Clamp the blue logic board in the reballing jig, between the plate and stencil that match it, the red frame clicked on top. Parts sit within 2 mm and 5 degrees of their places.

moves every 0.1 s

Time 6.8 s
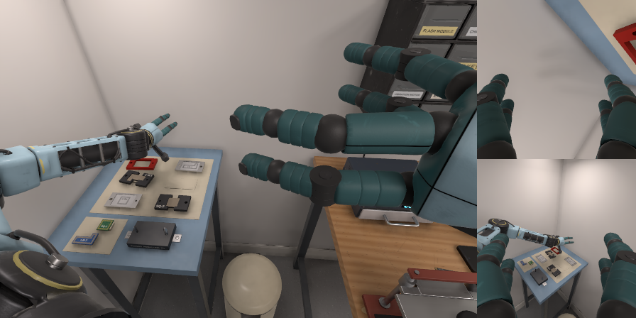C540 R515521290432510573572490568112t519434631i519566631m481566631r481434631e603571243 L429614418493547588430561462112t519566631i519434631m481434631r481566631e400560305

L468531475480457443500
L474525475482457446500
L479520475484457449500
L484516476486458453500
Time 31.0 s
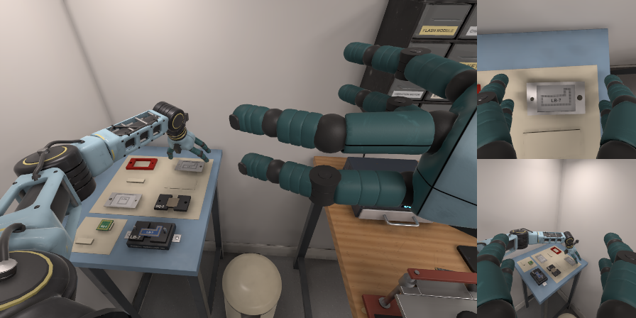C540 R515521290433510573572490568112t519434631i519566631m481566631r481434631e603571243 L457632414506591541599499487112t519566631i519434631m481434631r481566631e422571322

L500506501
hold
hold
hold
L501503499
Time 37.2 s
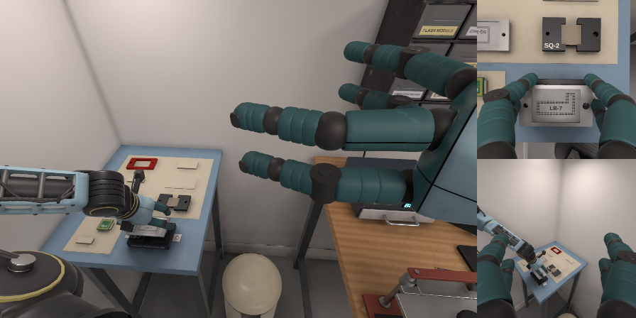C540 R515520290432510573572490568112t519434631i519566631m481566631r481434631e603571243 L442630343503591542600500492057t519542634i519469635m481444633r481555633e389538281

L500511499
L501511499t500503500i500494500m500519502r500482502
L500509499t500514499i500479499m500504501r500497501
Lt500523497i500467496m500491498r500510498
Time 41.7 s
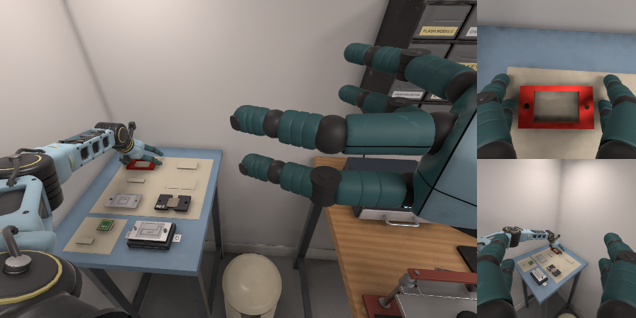C540 R515521290432510573572490568112t519434631i519566631m481566631r481434631e604571243 L411640418501584554600500497111t519563632i519436632m481436632r481564632e412570316

Lt500495501i500507502m500507502r500492502
Lt500492502i500513503m500514503r500486503
Lt500491502i500516503m500517503r500483503
Li500514502
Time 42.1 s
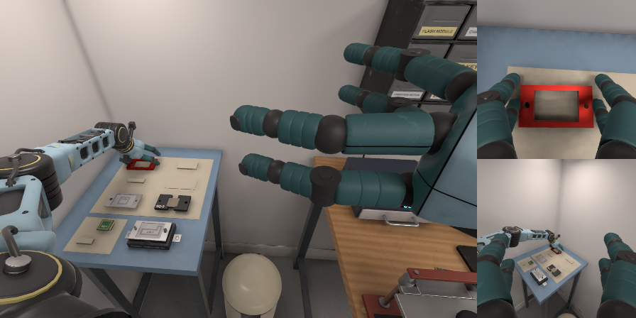C540 R515521290432510573572490568112t519434631i519566631m481566631r481434631e603571243 L411640419501584554600500497088t519554634i519450635m481444633r481556633e412570316

Lt500495501i500510501m500513502r500487502
Lt500497500
Li500503500
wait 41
L500500499
L500497499
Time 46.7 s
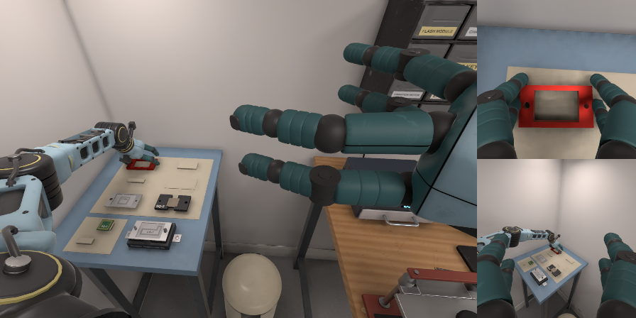C540 R515521290432510573572490568112t519434631i519566631m481566631r481434631e603571243 L411640419501584553600500497076t519549634i519457635m481444633r481556633e412570316

L500492499
L500488499
L501485498
L501488498
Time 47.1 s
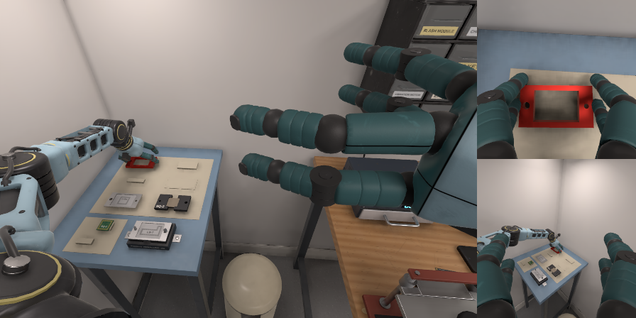C540 R515521290432510573572490568112t519434631i519566631m481566631r481434631e604571243 L411637418501584553600500497076t519549634i519457635m481444633r481556633e411569315

hold
hold
hold
hold
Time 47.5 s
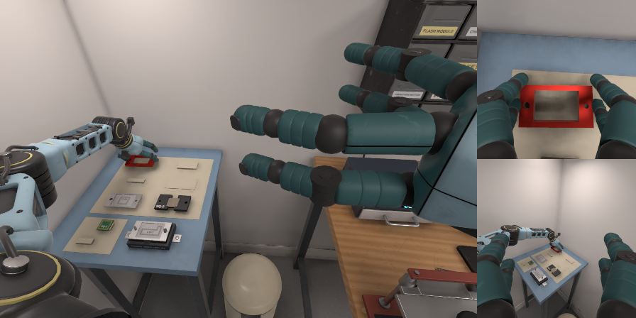C540 R515521290432510573572490568112t519434631i519566631m481566631r481434631e604571243 L411636418501584554600500497076t519549634i519457635m481444633r481556633e411568315

hold
hold
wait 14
L500493498
L501486497500501500500
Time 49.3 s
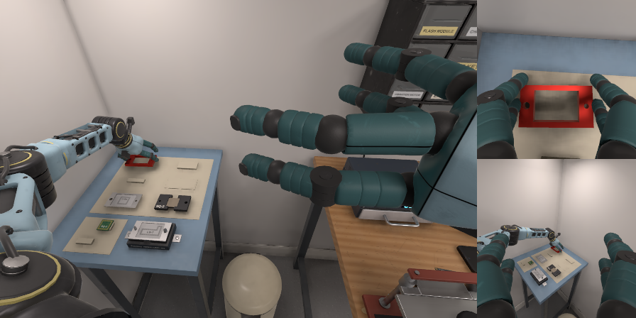C540 R515521290432510573572490568112t519434631i519566631m481566631r481434631e604571243 L411635418502584554600500497076t519549634i519457635m481444633r481556633e411568315

L503475492500508500500
L507468484500517500500
L513471472500532500500
L518481461500545500500
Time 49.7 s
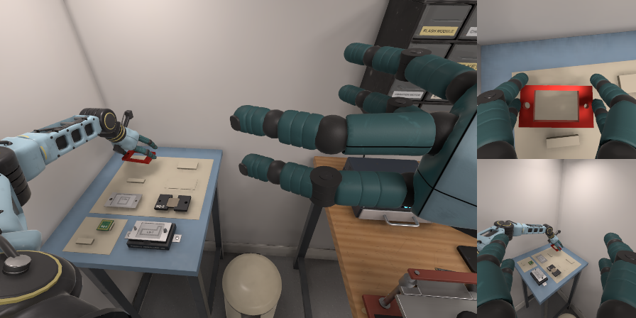C540 R515521290432510573572490568112t519434631i519566631m481566631r481434631e604571243 L414626413513585552597500475076t519549634i519457635m481444633r481556633e405563310

L521490453500554500500
L523495449500559500500
L524497447500561499500
L524498447499562499500
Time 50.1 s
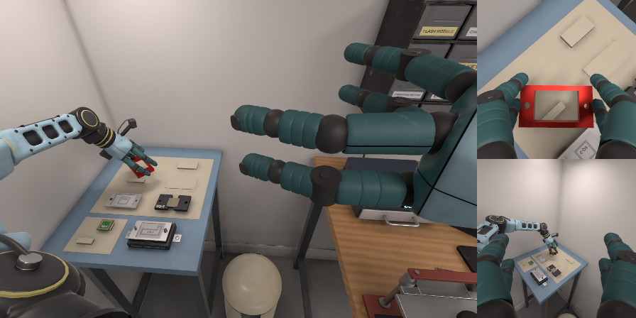C540 R515521290432510573572490568112t519434631i519566631m481566631r481434631e604571243 L422625396542585532560501420076t519549634i519457635m481444633r481556633e399557304

L524498446499562499500
L523498445499562499500
L522498445500562499500
L521498445499562499500
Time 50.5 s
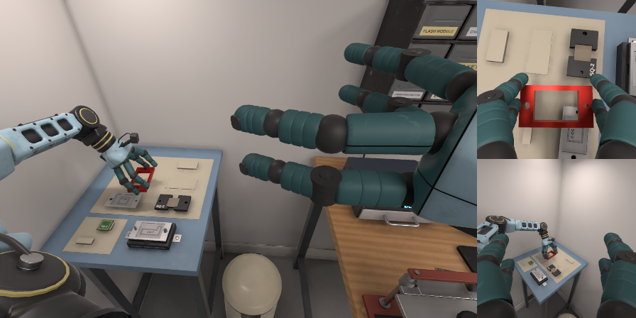C540 R515521290432510573572490568112t519434631i519566631m481566631r481434631e604571243 L430625378553585497494501400076t519549634i519457635m481444633r481556633e399557305

L520499445499562500500
L519499445499562500500
L518499445499561500500
L518499446499561500500
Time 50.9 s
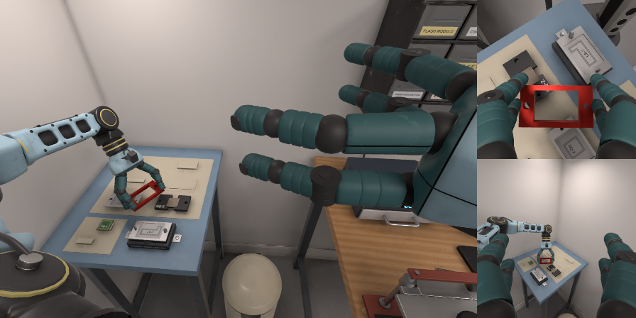C540 R515521290432510573572490568112t519434631i519566631m481566631r481434631e604571243 L436625359538585464430500428076t519549634i519457635m481444633r481556633e400558306

L517499447499560500500
L516499450499559500500
L514499456499552500500
L511500463499544500500
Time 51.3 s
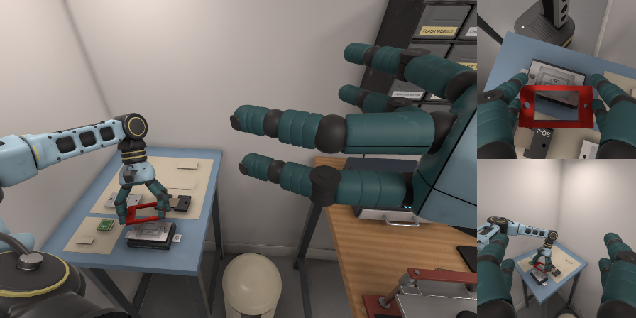C540 R515521290432510573572490568112t519434631i519566631m481566631r481434631e603571243 L440625343508585448401500485076t519549634i519457635m481444633r481556633e400559306

L508503474499530500500
L505505484499519500500
L503504492
L501502496
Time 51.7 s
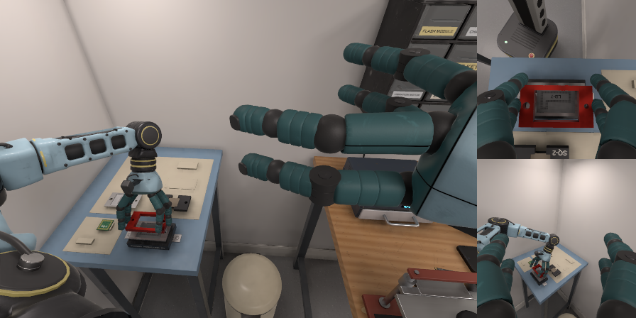C540 R515521290432510573572490568112t519434631i519566631m481566631r481434631e603571243 L441626338496585447400500508076t519549634i519457635m481444633r481556633e401559306

hold
hold
hold
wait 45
L501502496501500500500
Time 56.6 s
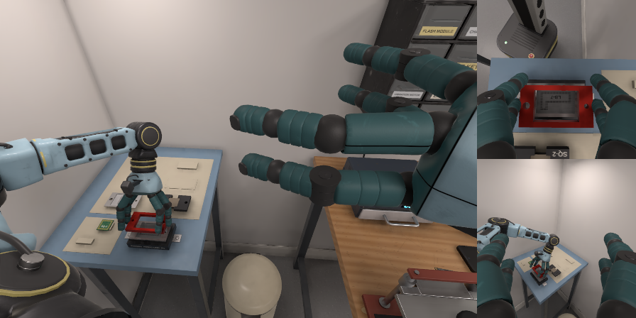C540 R515521290432510573572490568112t519434631i519566631m481566631r481434631e603571243 L441626338496585447400500508076t519549634i519457635m481444633r481556633e400559306

L502504493
L501506493
L501507495
L500509498
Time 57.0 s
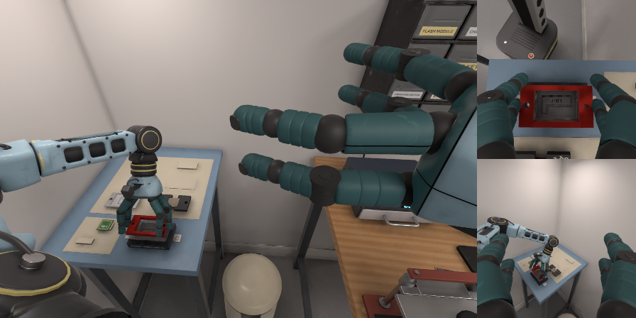C540 R515521290432510573572490568112t519434631i519566631m481566631r481434631e603571243 L441628336496585447400500508076t519549634i519457635m481444633r481556633e400559306

L500510499t500504499i500495499m500508501r500492501
L500508499t500501500i500498500m500511502r500489502
L501505499i500499500
L501502499501500500500t500503500i500496500m500506501r500494501
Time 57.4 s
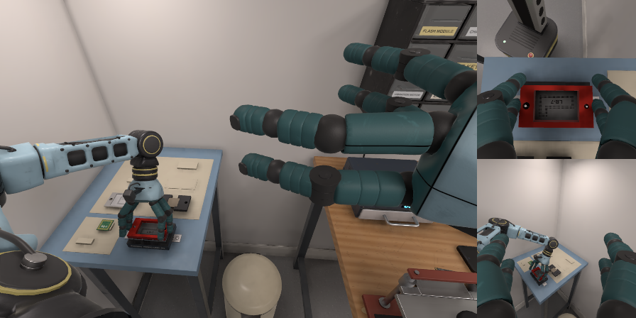C540 R515521290432510573572490568112t519434631i519566631m481566631r481434631e603571243 L441632336496585447400500508080t519551634i519455635m481444633r481556633e401560306

Lt500510499i500486498m500497500r500503500
Lt500514497i500480496m500491498r500509498
Lt500512498m500490498r500510498
Lm500492498
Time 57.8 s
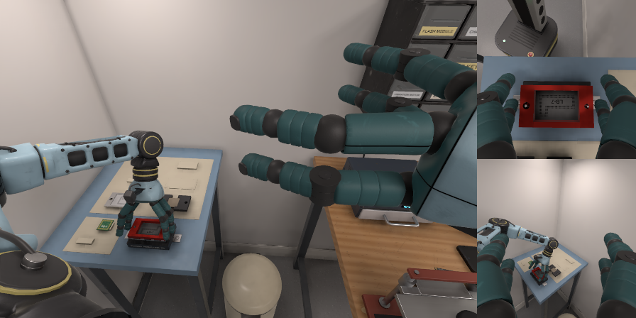C540 R515521290432510573572490568112t519434631i519566631m481566631r481434631e603571243 L441632336496585448400500508109t519564632i519439632m481438632r481562632e401560306

Li500495499m500496499r500504499
hold
hold
L500494499t500495500i500505500m500505500r500495500
L500490500
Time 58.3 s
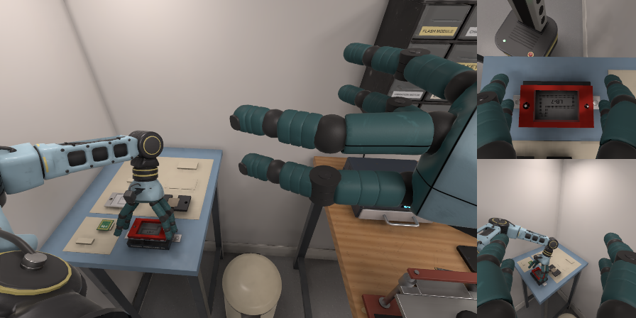C540 R515521290432510573572490568112t519434631i519566631m481566631r481434631e603571243 L441632336496585448400500508112t519565632i519435631m481435631r481565631e400560306

L500488505m500505500r500495500
L501491508499500500500t500497500i500504500m500504500r500496500
L501495507t500499500i500501500m500501500r500499500
Lt500488502i500520503m500520503r500480503
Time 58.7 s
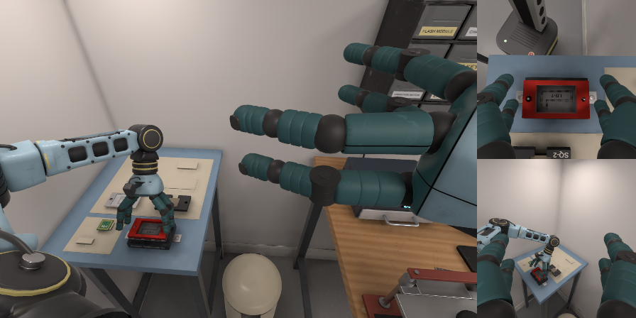C540 R515521290432510573572490568112t519434631i519566631m481566631r481434631e603571243 L441628339496585447400500508104t519560632i519440631m481440631r481560631e401561307

L500499500t500498500i500502500m500501500r500498500
Lt500488502i500520502m500520502r500480502
Lt500501498i500497498m500497498r500503498
Lt500493498i500506498m500506498r500494498
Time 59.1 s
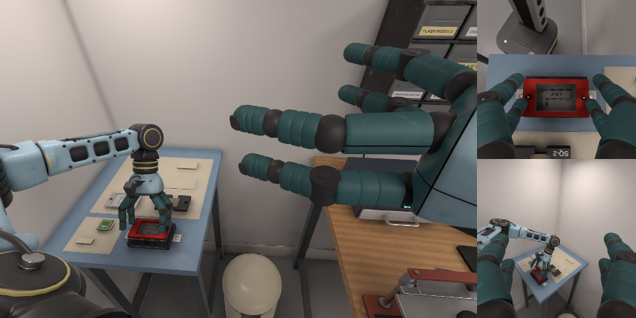C540 R515521290432510573572490568112t519434631i519566631m481566631r481434631e603571243 L441628339496585447400500508081t519551633i519454633m481453633r481546633e401561307

Lt500494498i500503496m500503496r500497496
Lt500491498i500505498m500505498r500495498
Lt500479499i500531496m500531496r500469496
Lt500497499i500501499m500502499r500499499
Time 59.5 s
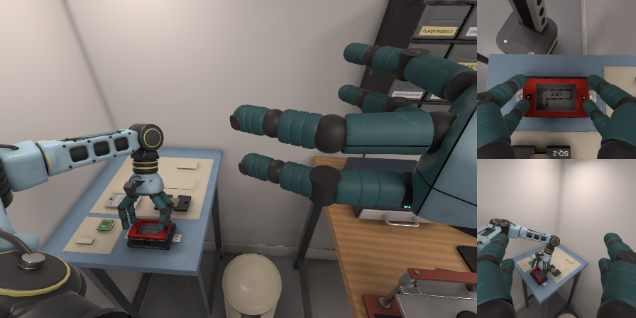C540 R515521290432510573572490568112t519434631i519566631m481566631r481434631e603571243 L441628339496585447400500508065t519541631i519460631m481460631r481540631e401561307

Lt500502499m500497499r500503499
hold
L500501499i500493499
L500504499
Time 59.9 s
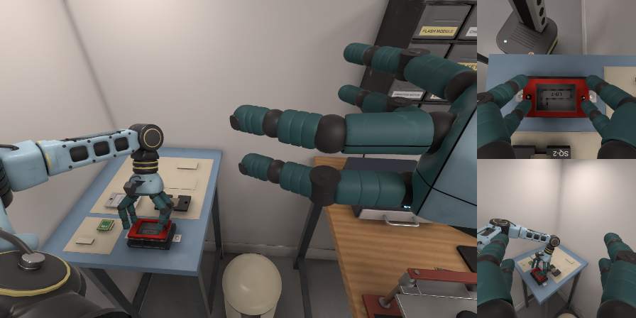C540 R515521290432510573572490568112t519434631i519566631m481566631r481434631e603571243 L441628339496585447400500508069t519543630i519458630m481458630r481542630e401561307

L500506499
L500506499
L500506499
L500508499
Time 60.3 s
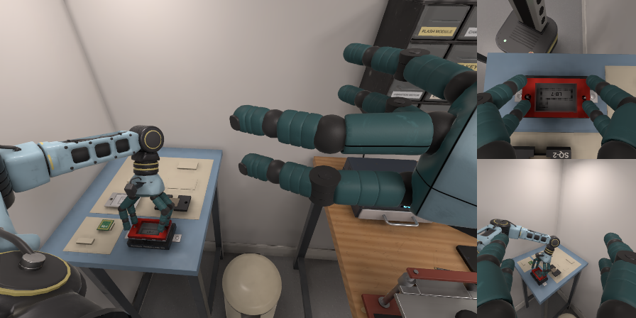C540 R515521290432510573572490568112t519434631i519566631m481566631r481434631e603571243 L441630339496585447400500508070t519543630i519457629m481457629r481543629e402562308

L500509499
L500510499m500499500
hold
hold
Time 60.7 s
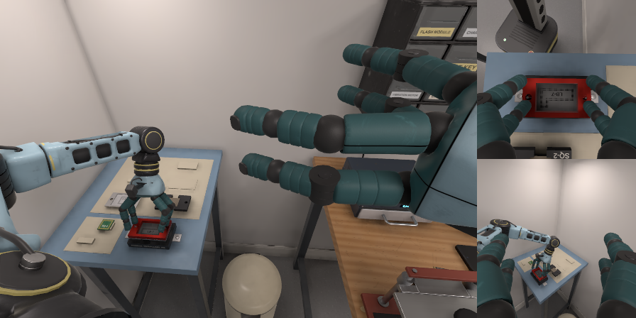C540 R515521290432510573572490568112t519434631i519566631m481566631r481434631e603572244 L441630340496585448400500508070t519543630i519457629m481458629r481544629e402562309

Lm500498501
Lm500497501
Lr500498501
hold
L499506500
L499502500m500496502
L499498500r500498502
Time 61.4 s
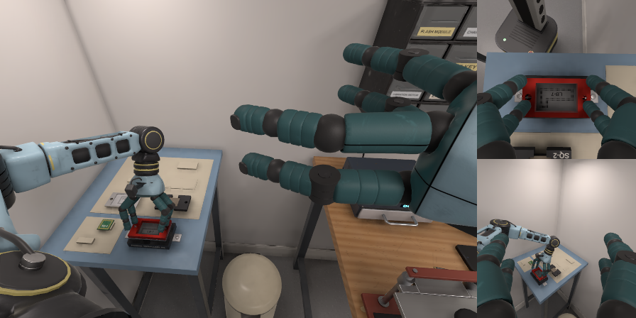C540 R515521290432510573572490568112t519434631i519566631m481566631r481434631e603572244 L441630340496585448400500508070t519543630i519457629m481458629r481543629e402562309

L500495500
L500494499t500512502i500488502m500483502r500511503
L501494498t500519501i500481502m500477500r500522501
Lt500517501m500483500r500519500
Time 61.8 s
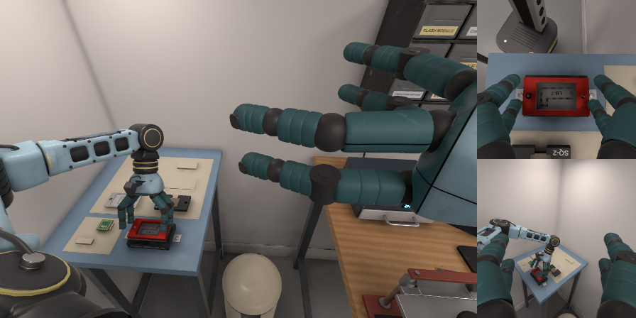C540 R515521290432510573572490568112t519434631i519566631m481566631r481434631e603571243 L441628339496585447400500508096t519557631i519445631m481441631r481556632e401561307

Lm500493499r500511499
hold
Lm500501500
L500501496
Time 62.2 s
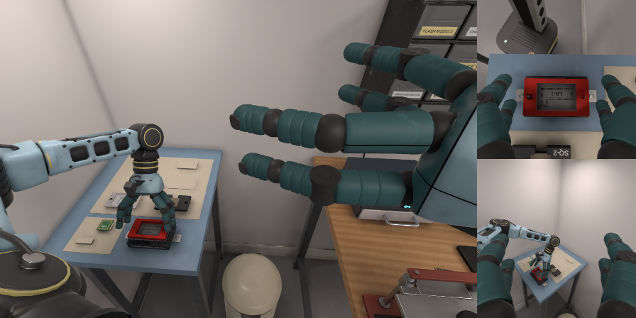C540 R515521290432510573572490568112t519434631i519566631m481566631r481434631e603571243 L442628339496585447400500508108t519562631i519438631m481438631r481562631e401561307

L499503491
L499507488
L499512490
L500512494
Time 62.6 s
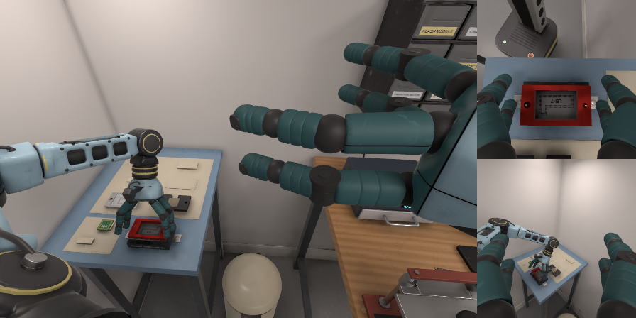C540 R515521290432510573572490568112t519434631i519566631m481566631r481434631e603571243 L441631336496585447400500508108t519562631i519438631m481438631r481562631e401560306

L500508498
hold
hold
hold
Lt500495500i500505500m500506500r500495500
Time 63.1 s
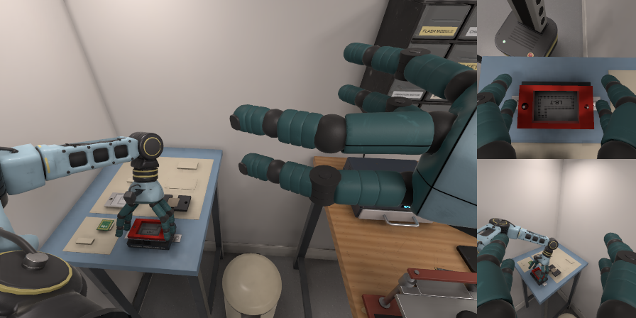C540 R515521290432510573572490568112t519434631i519566631m481566631r481434631e603571243 L441633336496585447400500508108t519562631i519438631m481438631r481562631e401561307

hold
Lt500495500i500505500r500495500
Lt500495500i500505500m500501500r500495500
Lt500498501i500503501m500505502r500497501
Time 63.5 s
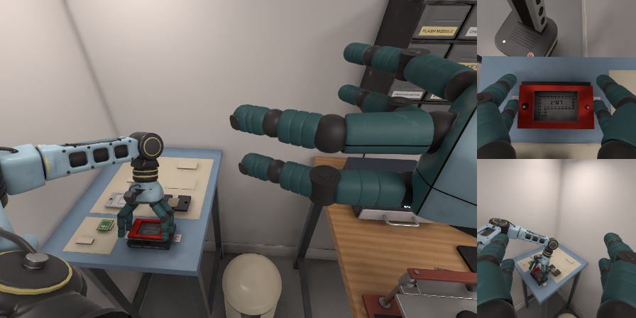C540 R515521290432510573572490568112t519434631i519566631m481566631r481434631e603571243 L441633336496585447400500508095t519555631i519444631m481442631r481557631e401561307

Lt500495501i500508502m500511502r500491502
Lt500492501i500513502m500517502r500485502
Lt500492501i500514502m500518502r500484502
hold
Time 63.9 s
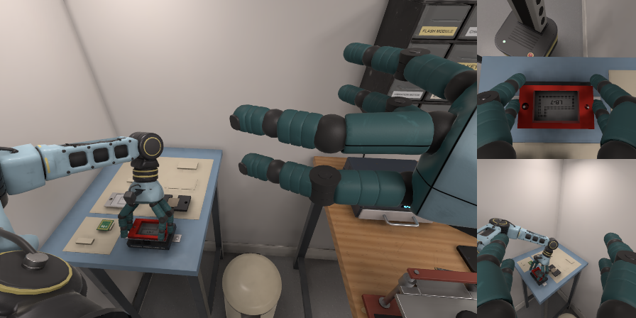C540 R515521290432510573572490568112t519434631i519566631m481566631r481434631e603571243 L441633336496585447400500508076t519548633i519456634m481444631r481555632e401561307

Lt500505499i500492498m500502500r500499500
Lr500498499
Lm500503499
L500498499m500504500
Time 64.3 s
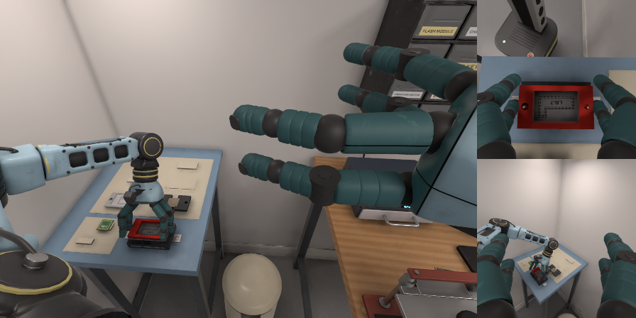C540 R515521290432510573572490568112t519434631i519566631m481566631r481434631e603571243 L441633336496585447400500508089t519553632i519448632m481443630r481556630e401561307

L501497499m500505500r500496500
Lm500506501
Lr500496501
L500498499m500507501r500495501
hold
Lr500494502
Lm500508502
Lt500503500i500497500m500506502r500495502
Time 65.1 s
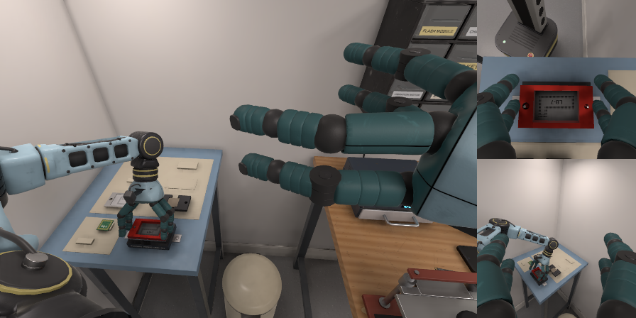C540 R515521290432510573572490568112t519434631i519566631m481566631r481434631e603571243 L441632336496585447400500508091t519554631i519447631m481444630r481556631e401561306

L500499499
L500500498t500507500i500493500m500501503r500500502
Lt500511500i500489500m500494503r500507502
Lm500493502r500509501
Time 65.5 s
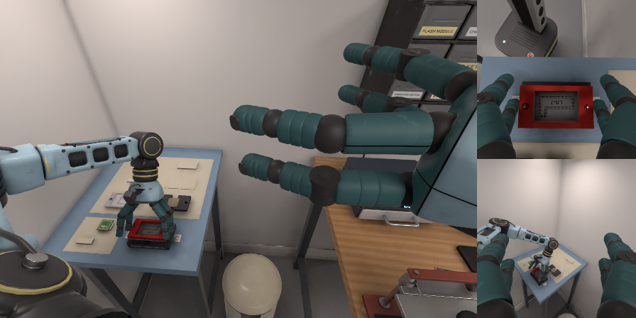C540 R515521290432510573572490568112t519434631i519566631m481566631r481434631e603571243 L441632336496585447400500508109t519563632i519438632m481440633r481560633e401560306

Lm500493500r500508500
Lm500495498r500505498
hold
L500498499r500501499
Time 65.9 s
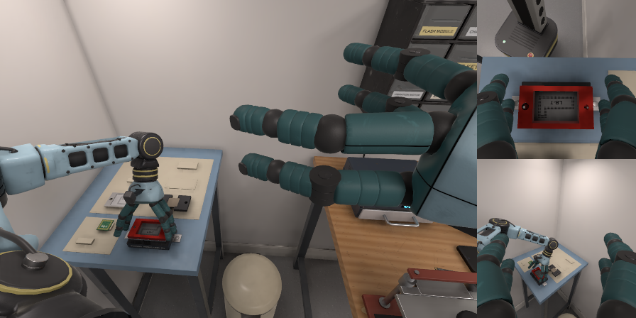C540 R515521290432510573572490568112t519434631i519566631m481566631r481434631e603571243 L441632336496585447400500508112t519567631i519434631m481434632r481566631e401560306

L500494499
L500488499
L500476497
L500464494
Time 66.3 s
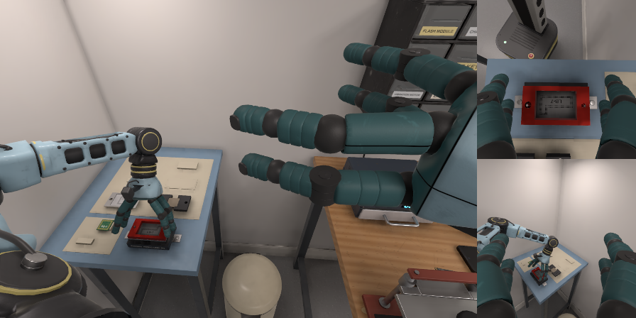C540 R515521290432510573572490568112t519434631i519566631m481566631r481434631e603571243 L441628336496585447400500508112t519567631i519434631m481434631r481567631e400559306

L498452485
L495447477
L494449471
L494456471
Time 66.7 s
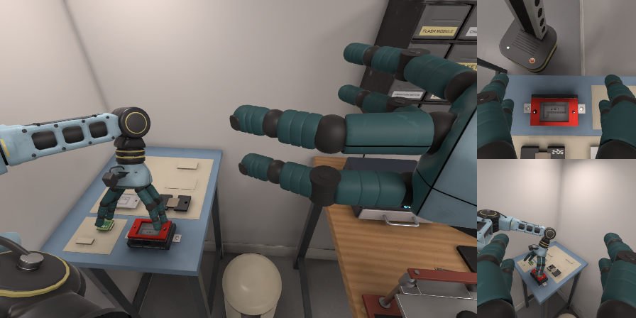C540 R515521290432510573572490568112t519434631i519566631m481566631r481434631e603571243 L440611329496585448400500508112t519567631i519434631m481434631r481567631e396550300

L496467476
L497478484
L498488491
hold
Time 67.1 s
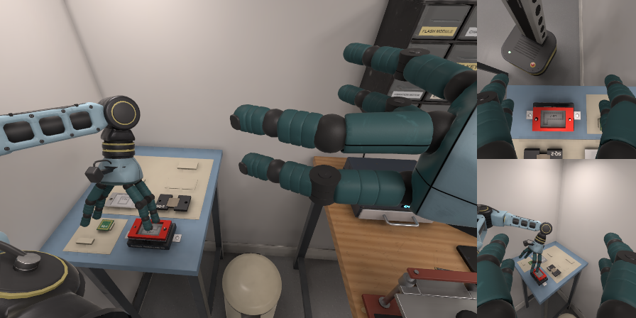C540 R515521290432510573572490568112t519434631i519566631m481566631r481434631e603571243 L438604324496585448400500508112t519567631i519434631m481434631r481567631e393544294

hold
hold
hold
hold
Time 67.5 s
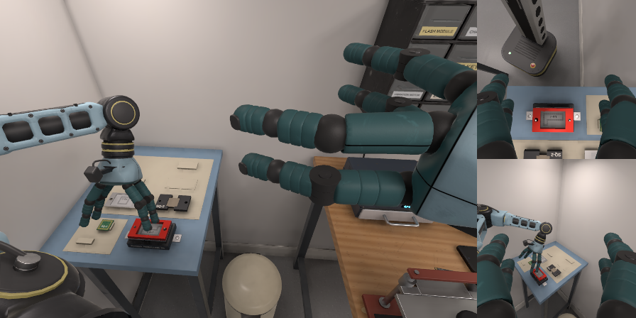C540 R515521290432510573572490568112t519434631i519566631m481566631r481434631e603571243 L438604324496585447400500508112t519567631i519434631m481434631r481567631e393544294

hold
hold
hold
hold
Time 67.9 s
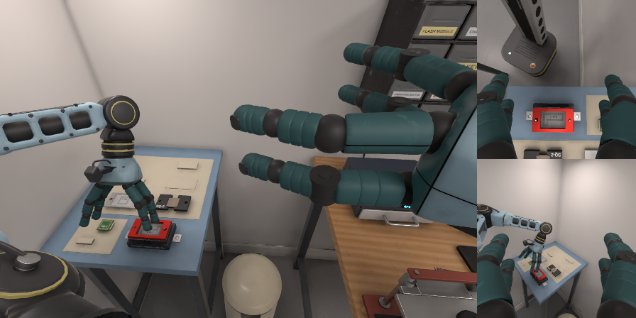C540 R515521290432510573572490568112t519434631i519566631m481566631r481434631e603571243 L438604324496585447400500508112t519567631i519434631m481434631r481567631e393544294

done
